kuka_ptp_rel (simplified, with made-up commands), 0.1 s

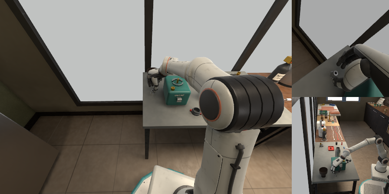R joints -24 20 96 12 32 -38, 654 327 70, 1 2 -100, 78 62 3, 44, tips 21 34 177, 34 99 178, 9 100 177, -14 57 94, -30 55 85. Torso joints 345. Base. Camera 18 182 633, 66 21 -72, 30 -95 0

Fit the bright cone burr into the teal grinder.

PTP_REL {A1 0.10, A2 0.79, A3 0.09, A4 0.97, A5 -0.92, A6 -0.62}
GRIP(32.9)
SET_thumb({thumb_x 0.0, thumb_y 5.6, thumb_z 0.0})
SET_index({index_x 0.0, index_y -5.5, index_z 0.0})
SET_middle({middle_x 0.0, middle_y -5.0, middle_z 0.0})
